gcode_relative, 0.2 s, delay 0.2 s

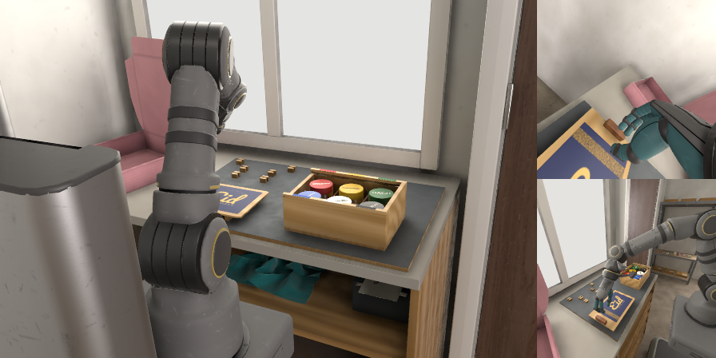R 436 261 77, 0 0 -100, 6 100 0, 22, tips 13 22 104, 20 56 105, 5 56 105. Base. Camera -398 -376 500, 81 43 -40, 45 -89 -6

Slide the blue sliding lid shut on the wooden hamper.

G91 G1 X0.2 Y0.9 Z0.5 A0.0 B0.0 C0.0 S24.0
